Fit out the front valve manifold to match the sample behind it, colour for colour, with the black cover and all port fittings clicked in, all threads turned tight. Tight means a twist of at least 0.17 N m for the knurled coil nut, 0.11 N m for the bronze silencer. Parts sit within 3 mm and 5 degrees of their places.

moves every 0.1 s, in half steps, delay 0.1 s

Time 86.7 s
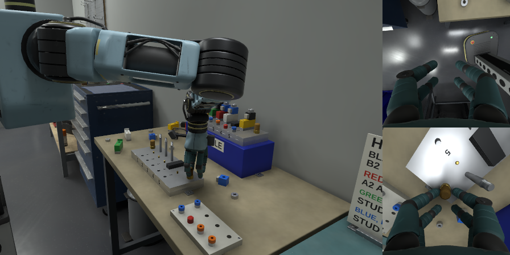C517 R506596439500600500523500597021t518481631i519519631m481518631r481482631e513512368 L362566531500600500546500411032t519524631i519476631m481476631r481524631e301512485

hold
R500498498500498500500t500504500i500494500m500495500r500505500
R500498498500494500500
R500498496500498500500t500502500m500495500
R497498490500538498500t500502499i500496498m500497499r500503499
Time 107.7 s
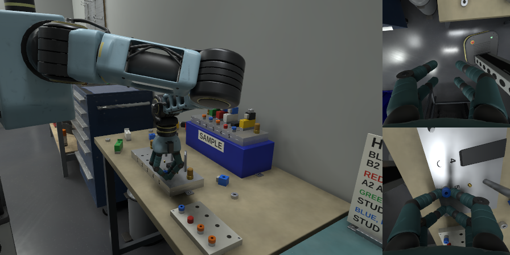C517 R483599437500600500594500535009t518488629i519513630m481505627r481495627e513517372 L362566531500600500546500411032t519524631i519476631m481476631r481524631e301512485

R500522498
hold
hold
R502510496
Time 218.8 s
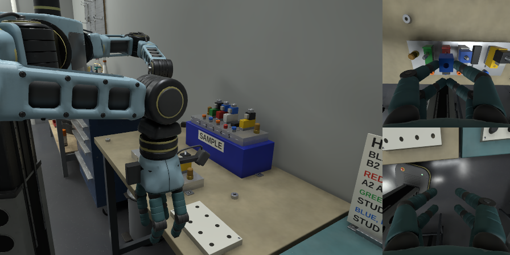C517 R489576347500600500547500412032t519476631i519524631m481524631r481476631e425508308 L475577479497600498555500416020t519518631i519481631m481494627r481507627e442504546

L498512502
L496518502
L496524502498502502500
L498528502496504504500
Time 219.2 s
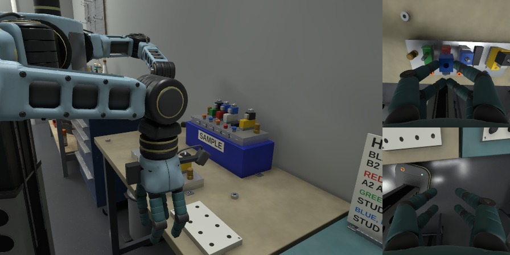C517 R489576347500600500547500412032t519476631i519524631m481524631r481476631e425508308 L475580479496600498555500417020t519518631i519481631m481494627r481507627e442505546

L498528502496504504500
L498526502
L498520500
L496516500
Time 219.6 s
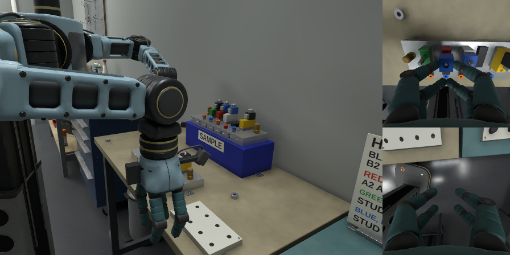C517 R489576347500600500547500412032t519476631i519524631m481524631r481476631e425508308 L475585480494600496554500416020t519518631i519481631m481494627r481507627e443507546

L496514500502498498500
L498514500503496494500
hold
hold
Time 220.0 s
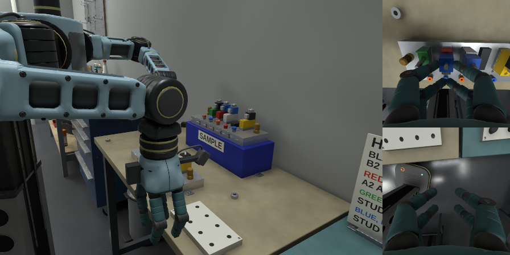C517 R489576347500600500547500412032t519476631i519524631m481524631r481476631e425508308 L475587480495600497555500416020t519518631i519481631m481494627r481507627e443508545

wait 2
Lt500495498i500509497m500502499r500498499
L498500502t500501500i500501500m500499500r500499500
Lt500502500i500498500m500498500r500502500
L498498502t500504500i500496500m500496500r500504500
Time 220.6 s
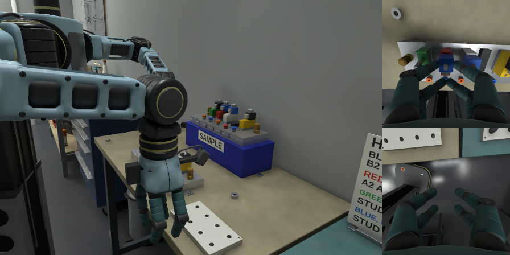C517 R489576347500600500547500412032t519476631i519524631m481524631r481476631e425508308 L475587480496600498555500417023t519520631i519480631m481492628r481507627e443508545

L498492502500498500500t500505500i500495500m500490502r500510502
L498482504500494500500t500502500i500498500m500491502
L500466518502480500500t500507500i500493500m500484503r500516503
L506452536504460500500m500487502r500514502
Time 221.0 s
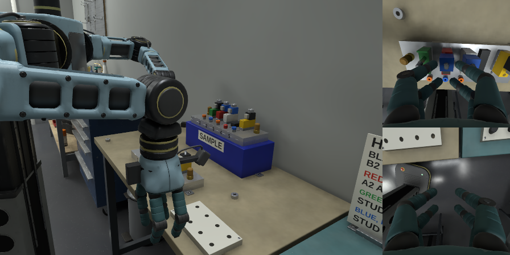C517 R489576347500600500547500412032t519476631i519524631m481524631r481476631e425508308 L475586480496600498557500418031t519524631i519476631m481484629r481516629e443508545

L512448563506430499500m500489501e459474528
L519450589508402499500e445474536
L527464612510380497500r500503500
L530478626512368495500
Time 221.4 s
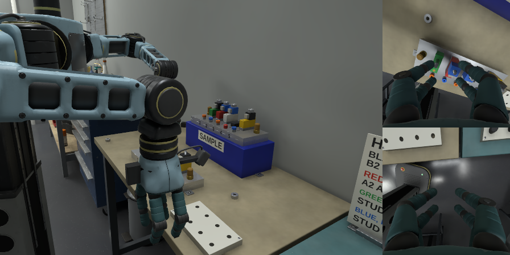C517 R489576347500600500547500412032t519476631i519524631m481524631r481476631e425509308 L478577493498600500590502457043t519530631i519471631m481472631r481528631e433503552

L532492638511360493500
L532498644511358493500
L533500650511356491500
L531502654511356489500e451504517
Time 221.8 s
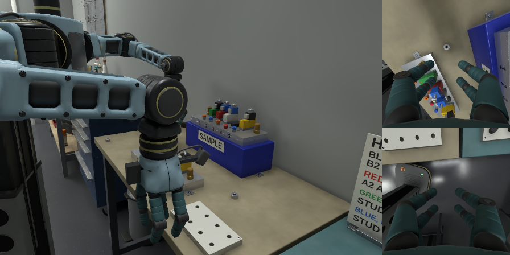C517 R489576347500600500547500412032t519476631i519524631m481524631r481476631e425508308 L483575514499600504596500527043t519530631i519471631m481471631r481529631e425504556

L530510658511358487500e461500512
L526520660509358485500
L522534663508358483500
L516546665508358481500
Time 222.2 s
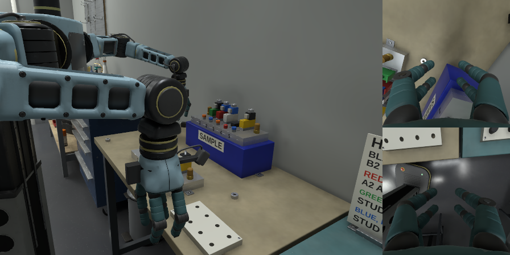C517 R489576348500600500547500412032t519476631i519524631m481524631r481476631e425509308 L489578543501600509535491593043t519530631i519470631m481471631r481529631e416505558

L512554666508358479500
L506560666508358477500
L502562665508358475500
L498562659505360473500e523520494
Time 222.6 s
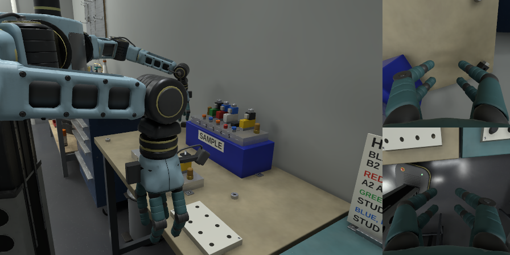C517 R489576348500600500547500412032t519476631i519524631m481524631r481476631e425509308 L490588571502599514454489588043t519530631i519470631m481471631r481529631e417509558

L494558645505370473500
L494550627506386475500
L493538595506414479500
L494526565505442485500
